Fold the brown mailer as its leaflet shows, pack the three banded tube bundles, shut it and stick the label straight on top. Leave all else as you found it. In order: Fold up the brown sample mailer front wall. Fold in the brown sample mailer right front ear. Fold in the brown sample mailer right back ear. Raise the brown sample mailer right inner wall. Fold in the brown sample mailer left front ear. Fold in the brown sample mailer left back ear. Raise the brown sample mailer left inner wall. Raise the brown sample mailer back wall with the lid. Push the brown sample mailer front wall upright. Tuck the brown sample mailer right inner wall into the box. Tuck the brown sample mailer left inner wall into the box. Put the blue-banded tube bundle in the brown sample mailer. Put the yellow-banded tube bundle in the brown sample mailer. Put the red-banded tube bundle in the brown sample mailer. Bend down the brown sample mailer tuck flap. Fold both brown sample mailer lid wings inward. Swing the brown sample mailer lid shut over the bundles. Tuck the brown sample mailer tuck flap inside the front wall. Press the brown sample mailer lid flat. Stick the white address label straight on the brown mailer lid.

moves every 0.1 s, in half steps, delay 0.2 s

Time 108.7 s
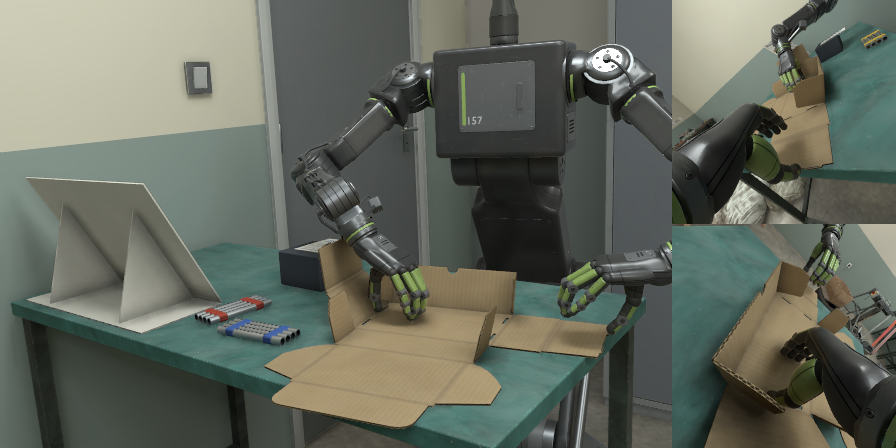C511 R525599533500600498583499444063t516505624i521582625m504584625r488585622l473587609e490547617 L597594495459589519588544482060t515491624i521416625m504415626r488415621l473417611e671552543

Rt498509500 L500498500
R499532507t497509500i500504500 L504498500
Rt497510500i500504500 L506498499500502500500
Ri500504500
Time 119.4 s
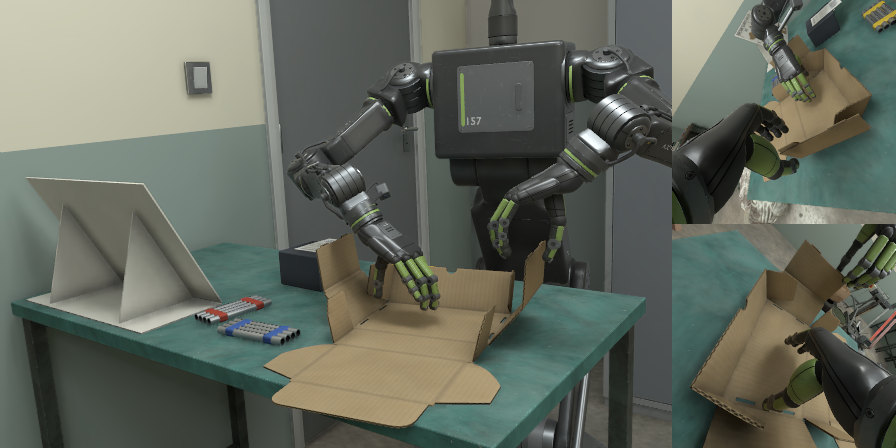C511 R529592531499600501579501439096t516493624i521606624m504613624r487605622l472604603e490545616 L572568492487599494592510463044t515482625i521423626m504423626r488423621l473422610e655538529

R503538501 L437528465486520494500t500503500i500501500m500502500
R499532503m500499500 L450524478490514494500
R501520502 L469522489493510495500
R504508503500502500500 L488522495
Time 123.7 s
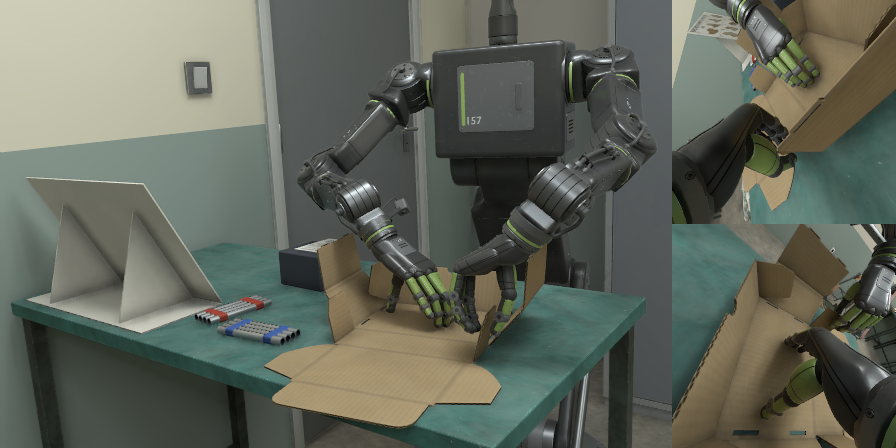C511 R533599527502600497573497432096t515486622i521606624m504610624r487607622l472602603e494550615 L553590482488598483581500442016t515474624i521443625m504444625r488445622l472442610e622534530

Rm500486504 L496500500t500495500i500502500m500501500
Rm500485504 Lt500490498i500504498m500501499
Rt497510503 Lt500493500i500502500m500501500
Rm500484504 Lt500495500m500502500
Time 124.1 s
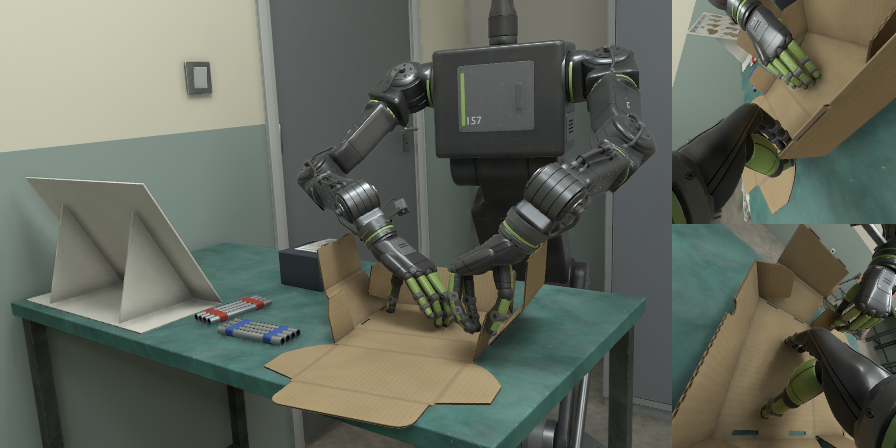C511 R533599527502600497573497432096t515486622i521606624m504610624r487607622l472603603e494550615 L552590483488598483581500442009t515472624i521448625m504448625r488449622l472447610e622534530

Rm500484504 Lt500500501m500499500r500504500l500504500
Rt497510502m500483504 Lt500496499i500502498m500500499
Rt497511502 Lt501492497i500504497m500501499
Rm500482504 L499502498t501490496
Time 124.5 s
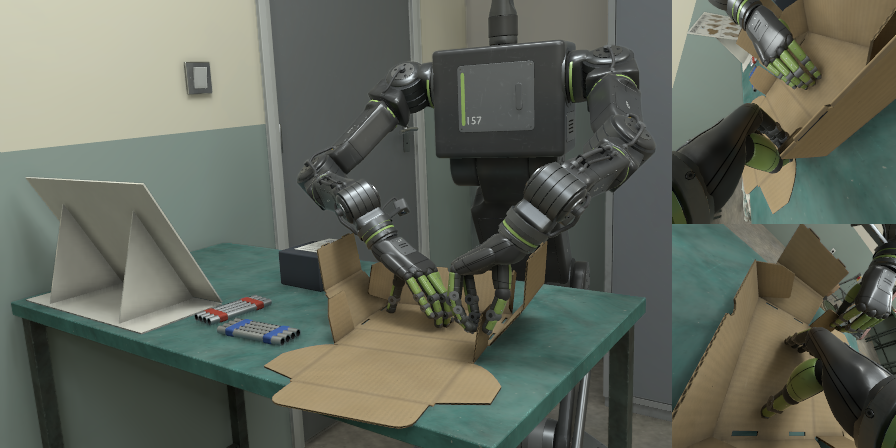C511 R533599527502600497573497432096t515487623i521606624m504609625r487607622l472603603e494550615 L552590483488598483581500442003t515467624i521449626m504449625r488451622l472449610e622534530

Rt498511503 L498502496t500491497i499506498m500503499
Rm501481504 L498502496t500493498i499507498
Rt499511503 Li499508498
Rt499510502m501481504
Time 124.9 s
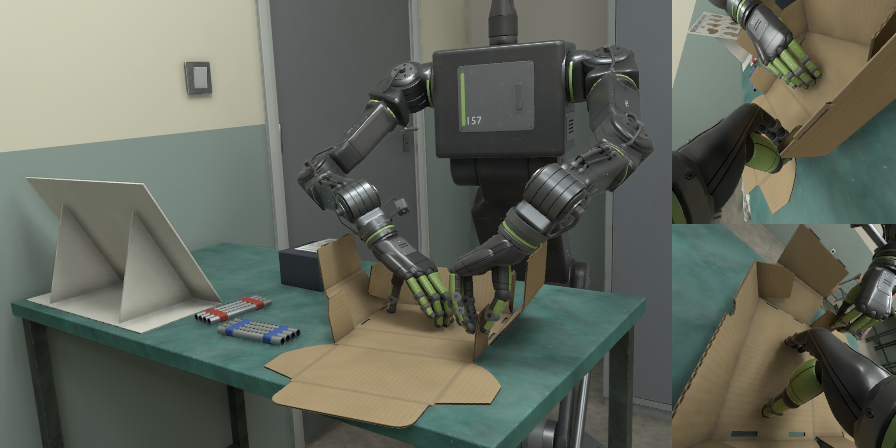C511 R534599527502600497573497432096t514488623i521606624m504609625r487607622l472603603e494550614 L552591482488598483581500442000t516463623i521449625m504450624r488453622l472451610e621533530

Rm501480503 Lt500492498
L501502497
Rt499509502m500479503 L504498503502498499500
Rt499508501 L505492509
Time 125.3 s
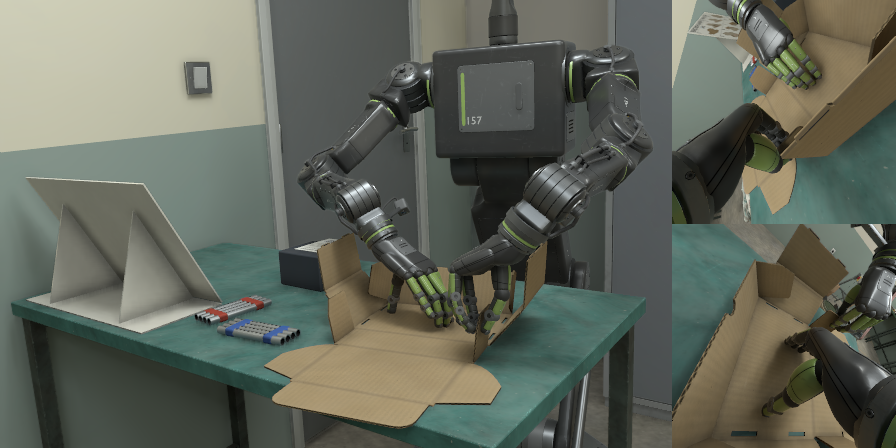C511 R534599527502600497573497432096t514488623i521606624m504609625r487607622l472603603e494550614 L551591483488598483581500442000t516464623i521449625m504451624r488453622l472451610e621533530

Rt499507501m500479503 L508486516504500498500m501503500
Rt499506501 L512482523505502497500e530504493
Rt499505500 L512484528507502496500
Rt499504500m500479503 L513486529506500495500t502490497i500507497
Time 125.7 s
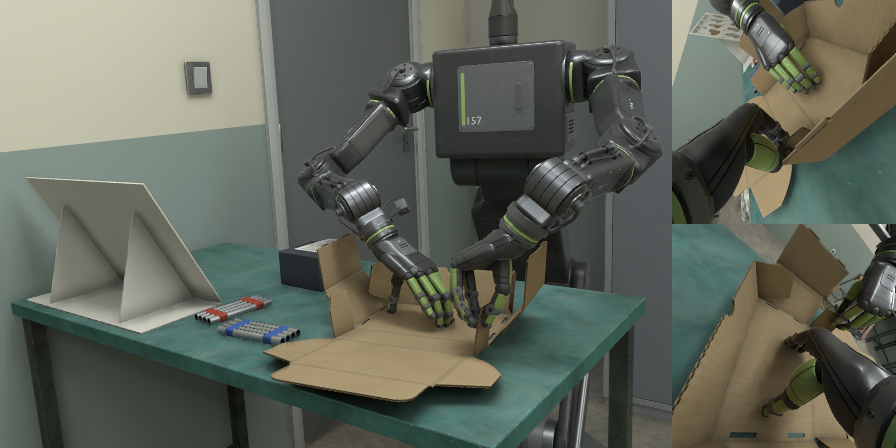C511 R534599527502600497574497432096t514488623i521606624m504608625r487607622l472603603e494550614 L553589485489598484582500443000t515464624i521450625m504451625r488453622l472451610e624535530

L514488531506500495500
Rt499504501m500479504 L515492533507500496500
L515496533507500496500
Rm500479504 L513500534506500495500t504489497i499506498m500503498r500501499
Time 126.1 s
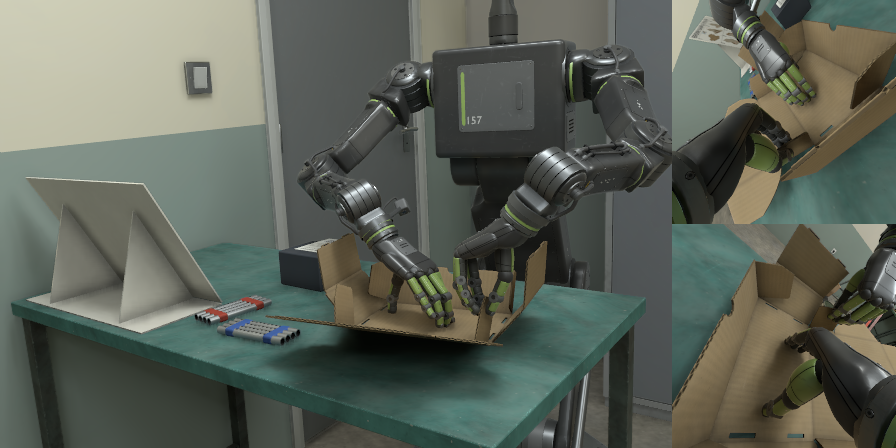C511 R534599526502600498574497432096t515488622i521606624m504607625r487607622l472603603e494549614 L555586490492599488582500442000t513465624i522450625m505451625r488453622l472451610e631536529

L515506533506500495500
Rt500504501 L515510533507500496500
L514514531509500495500t505489497
L513518529508500494500
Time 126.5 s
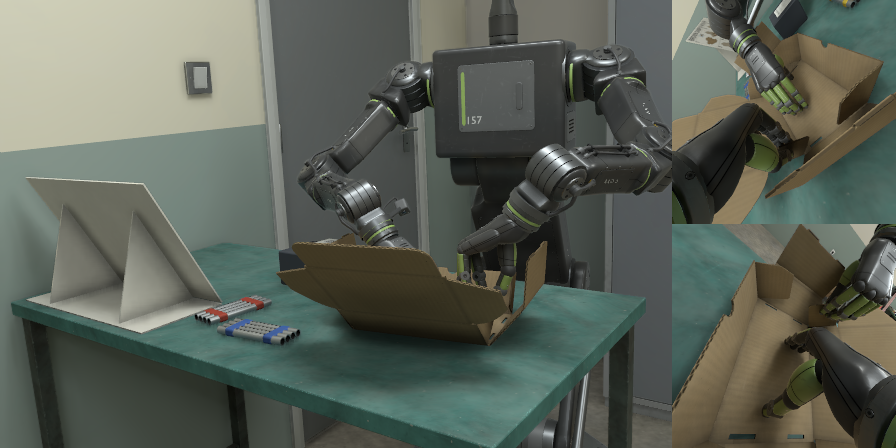C511 R534599526502600497574496432096t514488622i521606624m504606626r487607622l472603603e494549614 L558586497494600492582500443000t513465624i521451625m504452624r488453621l472451610e636539530

L512522528506502495500
Rt501504501m500480503 L511524526506502495500
L511524521507500496500
L508520516505500497500
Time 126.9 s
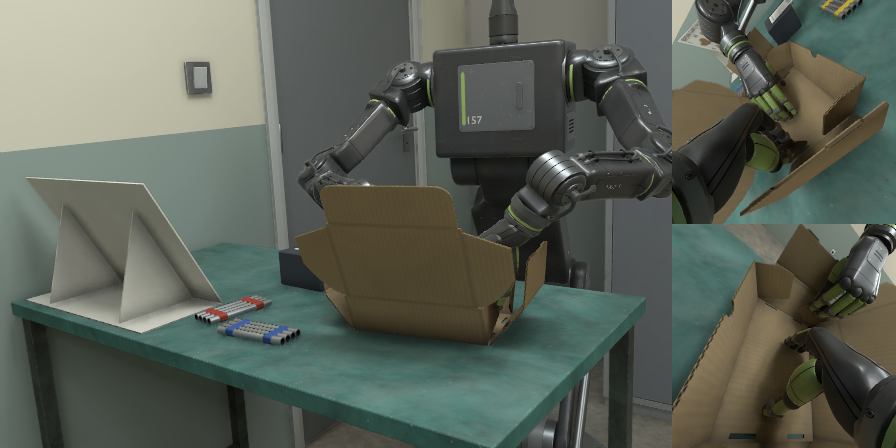C511 R534599526502600497574496432096t514488622i521606624m504607626r487607622l472603603e494549614 L561589503497600496582500442000t515465624i521451625m504452624r488453621l472451610e639542531

Rm500479502 L506516511
L505514509503500496500
Rt501504501 L504510507
hold
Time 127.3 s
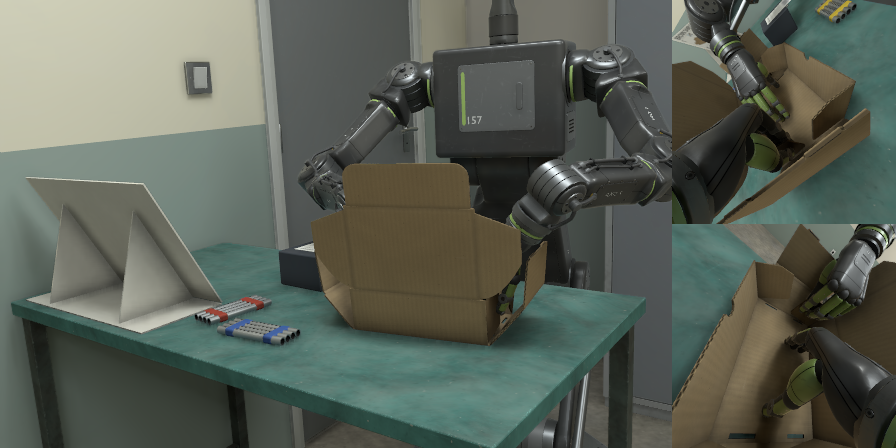C511 R534599526502600497574496433096t514488622i521606624m504606625r487607622l472603603e494549614 L562592505499600499582500442000t516465624i521451625m504452624r488453621l472451610e640544532

Rt502504501
hold
Rm499480503
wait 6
Rt503504501
hold
Lt504485495i499508497m500503499
L502508504t505475490i498513494m500506497r501502499
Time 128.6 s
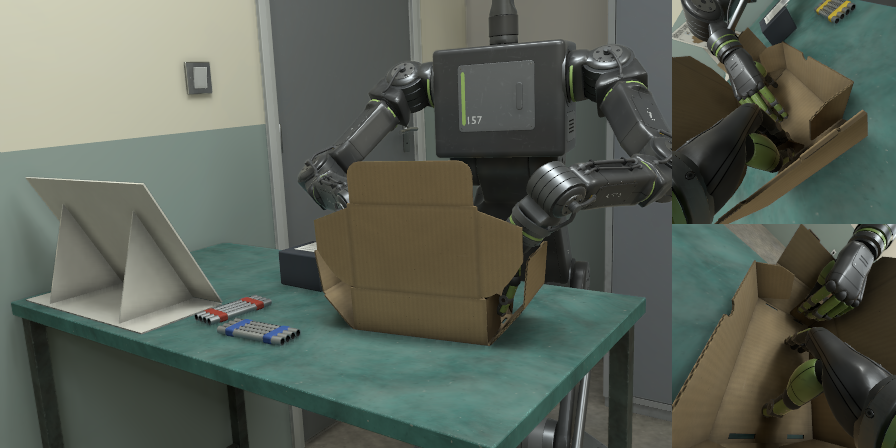C511 R534599526502600497574497433096t515488622i521606624m504606625r487607622l472603603e494549614 L563592506499600499582500442000t516465624i521451625m504452624r488453621l472451610e640544532

Rm500480503 L503510505t505471487i498516493m500507496r501503499
L503510505t505471487m501508496
L503510505i500517492
hold
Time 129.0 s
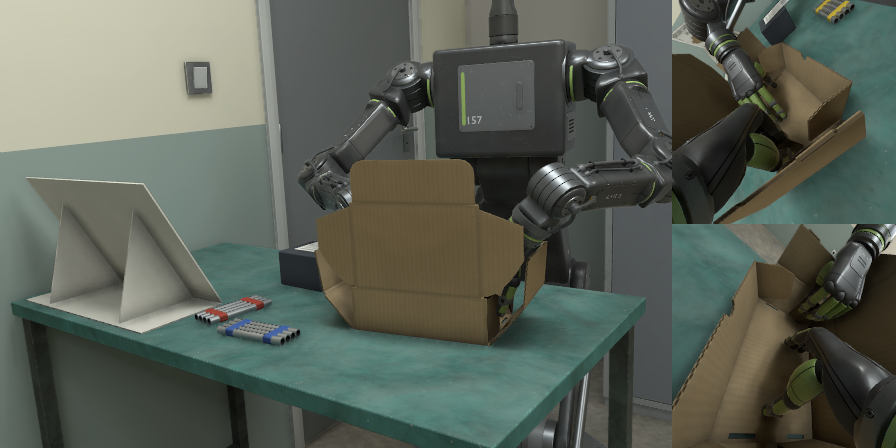C511 R534599526502600497574497433096t515488622i521606624m504606625r487607622l472603603e494549614 L563593506499600499582500442000t516463624i519450625m503452624r488454621l472451610e641544532

Rt503504501 Lt505470486m500508496
hold
hold
hold
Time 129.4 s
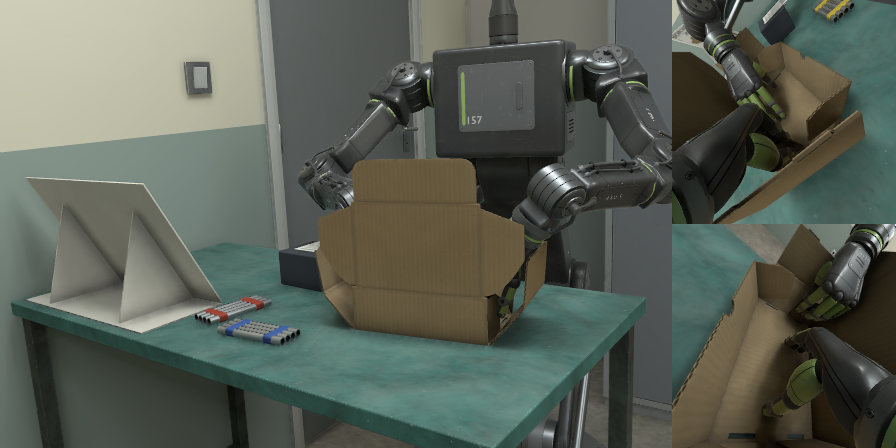C511 R534599526502600497574497433096t515488622i521606624m504606625r487607622l472603603e494549614 L563593506499600499581500442000t516464624i522451625m504453624r488454621l473451610e641545532

hold
L502508504
L502512504
L504516503
L503518501
L503518501
Rt504504501m500480502
